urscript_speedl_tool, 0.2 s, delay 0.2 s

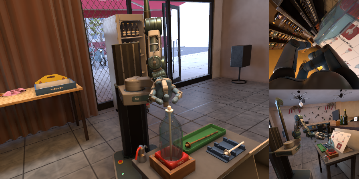R 109 242 650, -3 18 -98, 100 -1 -3, 33, tips 0 -26 157, -12 0 135, 0 26 157, 23 0 98. Camera 523, -2 27 96, 100 9 0

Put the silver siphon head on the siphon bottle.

speedl(in_tool([0.000, 0.000, 0.000, 0.00, 0.00, 0.00]), a=5)
rq_move(203)
set_thumb([0.000, 0.000, 0.000])
set_index([0.000, 0.000, 0.000])
set_middle([0.000, 0.000, 0.000])
set_ring([0.000, 0.000, 0.000])
